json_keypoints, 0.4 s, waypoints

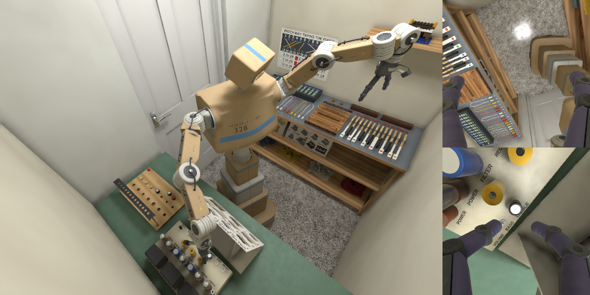R 461 -472 154, -3 2 -100, -81 59 4, 36, tips 0 -26 146, 0 26 147. L 388 437 647, 0 0 -100, 0 -100 0, 126, tips 0 75 146, 0 -74 147. Base. Camera 798 -489 1227, -61 27 -74, 47 88 -7
{"right": {"points": [465.1, -474.8, 273.5, 483.9, -488.6, 152.5, 438.7, -455.9, 154.7], "thumb": [0.0, -26.2, 145.7], "index": [0.0, 26.3, 146.8]}, "left": {"points": [387.6, 436.7, 767.3, 387.6, 363.8, 647.2, 387.8, 509.9, 647.4], "thumb": [0.0, 74.6, 146.0], "index": [0.0, -74.1, 146.5]}, "base": [0.0, 0.0, 0.000]}

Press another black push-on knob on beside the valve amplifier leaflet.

{"right": {"points": [462.9, -475.0, 273.7, 481.8, -489.0, 152.8, 437.0, -456.5, 154.7], "thumb": [0.0, -25.6, 145.9], "index": [0.0, 26.0, 146.8]}, "left": {"points": [385.8, 435.8, 768.0, 385.6, 362.6, 648.1, 385.6, 508.7, 648.0]}, "base": [6.3, 2.1, 0.000]}
